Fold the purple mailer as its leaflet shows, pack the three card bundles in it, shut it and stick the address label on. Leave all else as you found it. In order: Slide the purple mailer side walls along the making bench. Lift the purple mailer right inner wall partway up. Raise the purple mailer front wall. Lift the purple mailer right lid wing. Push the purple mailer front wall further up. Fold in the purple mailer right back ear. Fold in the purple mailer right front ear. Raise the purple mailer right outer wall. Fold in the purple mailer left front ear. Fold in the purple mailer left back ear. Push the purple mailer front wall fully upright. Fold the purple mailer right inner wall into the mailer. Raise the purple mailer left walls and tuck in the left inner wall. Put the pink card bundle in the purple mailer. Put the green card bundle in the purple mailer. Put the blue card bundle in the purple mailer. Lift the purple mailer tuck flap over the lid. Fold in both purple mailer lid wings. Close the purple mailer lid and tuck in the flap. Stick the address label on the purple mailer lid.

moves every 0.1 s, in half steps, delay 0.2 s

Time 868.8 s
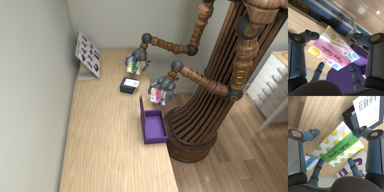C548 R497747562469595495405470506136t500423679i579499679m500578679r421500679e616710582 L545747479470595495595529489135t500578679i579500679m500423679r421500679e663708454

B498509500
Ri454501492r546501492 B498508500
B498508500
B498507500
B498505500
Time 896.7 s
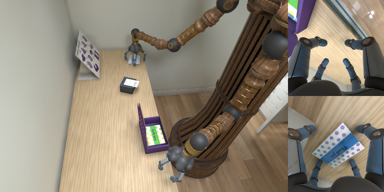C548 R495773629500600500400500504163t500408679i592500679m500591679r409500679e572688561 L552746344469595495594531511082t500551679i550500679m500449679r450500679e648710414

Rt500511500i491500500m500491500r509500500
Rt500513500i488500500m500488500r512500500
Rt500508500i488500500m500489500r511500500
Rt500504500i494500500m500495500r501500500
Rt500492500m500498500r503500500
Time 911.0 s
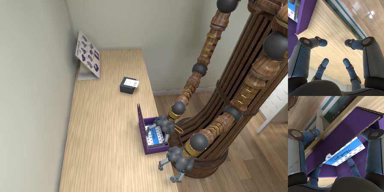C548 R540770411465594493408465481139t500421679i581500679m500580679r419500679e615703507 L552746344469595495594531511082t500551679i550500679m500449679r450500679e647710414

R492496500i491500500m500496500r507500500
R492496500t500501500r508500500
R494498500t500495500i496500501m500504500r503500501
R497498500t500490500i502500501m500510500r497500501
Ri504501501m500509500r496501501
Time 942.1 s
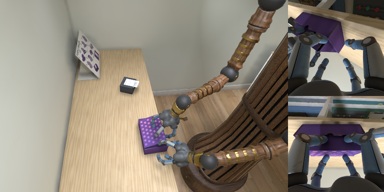C548 R542751407465593493448474418078t500451678i549499678m499548678r451501678e651683473 L547754373433557547545582464083t500551679i557510680m500449679r449500679e694684355

R506504503507502470500t500502500i498502500m501497500r503498500 L540486436i494489499
R504502501506500465500t500501500i500503500m501498500r501497500 L525492460
R503502503508500463500
R501502504506500465500i499500500r501499500 Li499499500
R504504504505500466500t500496501i504499501m502504501r497500501 Li499499500
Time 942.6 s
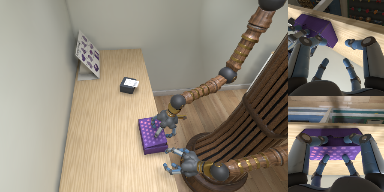C548 R543752407481598497444487418074t500453678i547500678m498547678r452501678e644680467 L555751360433557546544582463083t500551679i552501679m500449679r449500679e700683351

R507508504504500476500m502505502r496500502e458474460
R509512503503500486500m501504501r496499501
R509512503m500503500
R506512503r498498501
R504512504m500501500
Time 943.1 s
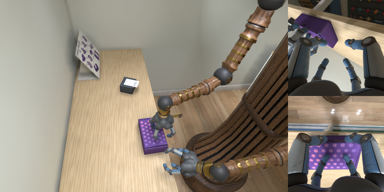C548 R545754407507600501443504418081t500450679i550500679m500550679r449501679e632674456 L555752360433557547544582463083t500551679i551500679m500449679r449500679e700683351

R503508503
Rm500499500
R504504504r499497501
R504494504 L501498501
R504480504
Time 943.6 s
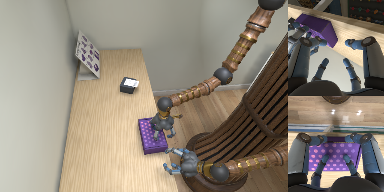C548 R545756407506600501443505418082t500450679i551500679m500551679r449501679e632674456 L555752360433557547544582463083t500551679i551500679m500449679r449500679e700683351

R501464501r501500500
R501456501
R501470501r502502499
hold
hold
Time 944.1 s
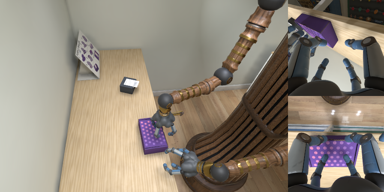C548 R546748408507600501443505418082t500449679i551500679m500551679r448499680e633675457 L555751360433557547544582463083t500551679i551500679m500449679r449500679e700683351

hold
hold
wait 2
L501498504
hold
hold
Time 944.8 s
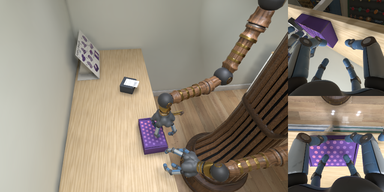C548 R546748407507600501443505418082t500449679i551500679m500551679r450500679e632674457 L555751360433557547544582463083t500551679i551500679m500449679r449500679e700683351

hold
R499500541502504516500t500506500i494500500m500495500r505500500 L493494499493500490500t500495500i495500500m500506500r506500500
R496500579502508530500t500512500i489500500m500489500r511500500 L483492495486500480500t500489500i489500500m500511500r512500500
R496498596502510535500t500513500i488500500m500489500r512500500 L477488495484498476500t500488500i488500500m500512500r512500500
R493494596501510537500t500512500i488500500m500488500r512500500 L477488495484498476500t500488500i488500500m500513500r513500500
R492492595501510537500t500506500i494500500m500490500r505500500 L477490492484498476500t500488500i488500500m500513500r513500500
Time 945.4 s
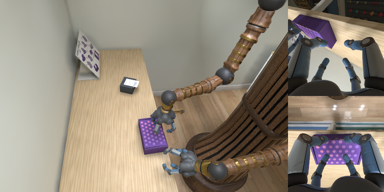C548 R545748416496600502441500419071t500455679i546500679m500546679r454500679e639679464 L553751359437564544550577459073t500546679i546500679m500454679r454500679e697684353

R490490596502510535500t500504500i494500500m500495500r505500500 L479492490484498476500t500488500i488500500m500513500r513500500
R490490596503510537500t500502499i498500499m500499499r502500499 L477492492483498475500t500495500i489500500m500506500r506500500
R492494598502510538500t500507498i491500497m500493497r509500497 L477492492483498475500t500495500i494500500m500506499r505500499
R493500599501510537500t500501500i498500500m500498500r502500500 L479492493483498475500t500497499i496500498m500506498r506500498
R493506599501512537500t500503499i495500499m500496499r504500499 L479492493483498475500t500489495i486500492m500517492r518500492e404484574
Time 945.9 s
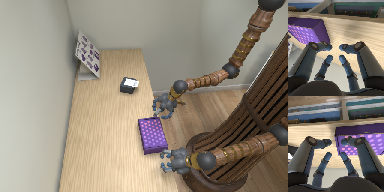C548 R541746442464593506437480425047t500467679i534500679m500534679r465500679e659685486 L547750356452582532565558451037t500528679i529500679m500472679r472500680e679686366

R493514596501512537500t500497501i502500502m500502502r498500502 L476490493483498475500t500498499i496500499m500503499r504500499
R492520595501512537500i502500501r499500501 L477492495483498475500t500493497i488500495m500510495r510500495
R487524594501512537500e546490553 L476492490483498475500t500504503i507500504m500492504r491500504
R485526591499512538500 L476492490483498475500
R479528588499512538500 L476490490484498476500
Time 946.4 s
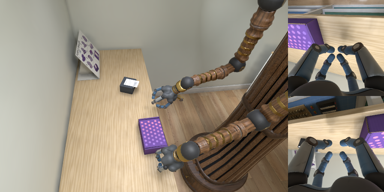C548 R537748471434574513439458433044t500468679i531500679m500532679r468500679e679685507 L540748353474595518577531445016t500520676i516500675m500484675r485500675e651680385

R475526587501512537500 L477490492484500476500
R473520577501510534500 L480492492483500478500
R470516568501510531500 L480492492486498480500
R478512548500508523500 L487494493490498485500
R492504520 L494496497
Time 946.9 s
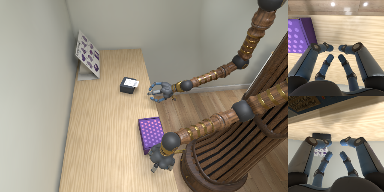C548 R530754493417551520448441438045t500468679i532500679m500532679r468500679e683684508 L535747350493600505581508442029t500525679i525500678m500475679r476500679e636672389

R500498503
hold
L504498499
hold
hold
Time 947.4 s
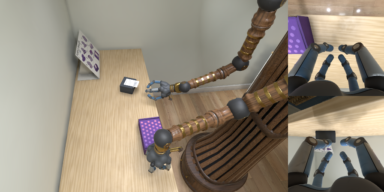C548 R527755499413543523452436440045t500468679i532500679m500532679r468500679e682684506 L533746350500600500582500443030t500525679i525500678m500475679r475500679e630669389

R500500497 L500500497
R500500497 L501500496
L503498497
hold
hold
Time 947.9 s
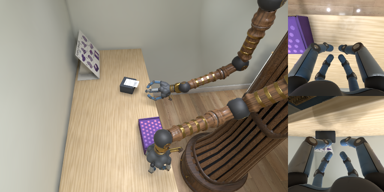C548 R526755499413543523452436440045t500468679i532500679m500532679r468500679e681684505 L533746349500600500582500443030t500525679i525500679m500475679r475500679e630669389

B500499500
B500491500
B500478500
B500467500
B500463499
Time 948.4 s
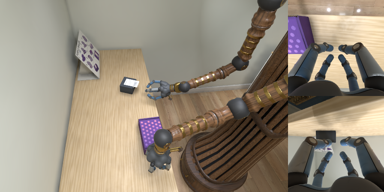C548 R526755501413543524452436439045t500468679i532500679m500532679r468500679e681684507 L533747351500600501582500443030t500525679i525500679m500475679r475500679e629669391

B500467499
B500480499
L504502490500500500500
hold
R503492486501500501500
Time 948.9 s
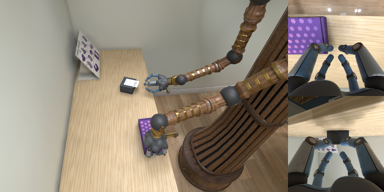C548 R523756520413543523452436440045t500468679i532500679m500532679r468500679e679684523 L530746370500600499582499443030t500525679i525500679m500475679r475500679e627669407

hold
hold
L500494511
hold
hold
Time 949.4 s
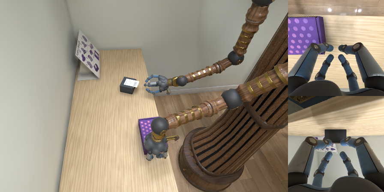C548 R524755516413543524452436440045t500468679i532500679m500532679r468500679e679684522 L530747366500600500582500443030t500525679i525500679m500475679r475500679e627669406

hold
hold
R473502502
R442508511500498500500
R432512512
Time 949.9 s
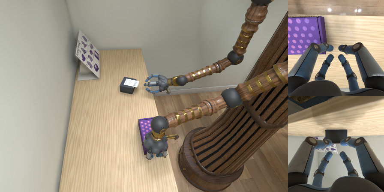C548 R523755517413543523453436440045t500468679i532500679m500532679r468500679e679684523 L530746367500600500582500443030t500525679i525500679m500475679r475500679e627669407

R437510511501498501500t500503500i497500500m500497500r503500500
R451504508501498501500t500502499i497500499m500497499r503500499
R469498506t500504498i493500497m500493497r506500497
R482496505t500501500i499500500m500499500r501500500
R490498504t500503500i496500499m500496499r504500499
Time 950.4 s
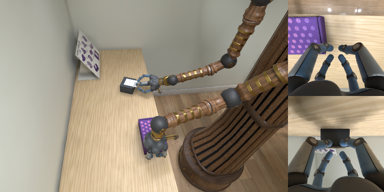C548 R506758520412542522454436438040t500470678i530500679m500530679r470500678e665686513 L530746367500600500582500443030t500525679i525500679m500475679r475500679e627669407

R494498500t500502499i497500499m500496499
Rt500500501i500500501m500500501r500500501
Rt500501500i499500500m500499500r500499500
Ri498500499m500498499r502500499
Rt500503501i497500501m500497501r503500501 L503498500
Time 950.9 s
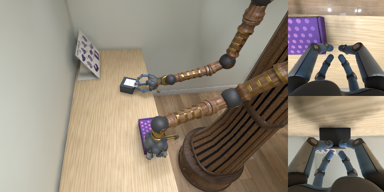C548 R504758521412542522454436439034t500473678i527500678m500526678r473500678e661686511 L530746367500600500582500443030t500525679i525500679m500475679r475500679e627669407

Rt500503500
Rt500504500i498500501m500498501r502500501
R503498500t500505500i495500500m500495500r505500500
Ri495500500m500495500r505500500
Rt500504500i495500500m500495500r505500500
Rt500505500i495500500m500495500r505500500
